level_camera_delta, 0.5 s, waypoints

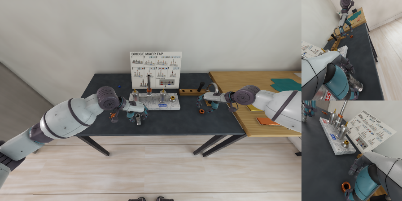R 375 576 419, -2 100 3, -63 -3 77, 46, tips 21 25 153, 34 91 155, 9 91 154. L -79 560 327, 0 100 0, -91 0 -41, 44, tips 22 -26 153, 34 -91 154, 9 -91 155. Base. Head 0 50. Camera 1411, 0 77 64, 100 0 0

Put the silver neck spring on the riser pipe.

R500500500500500500501t500500500i500500500m500500500 L500500500500500500486t500495500i500507500m500509499 B500500500
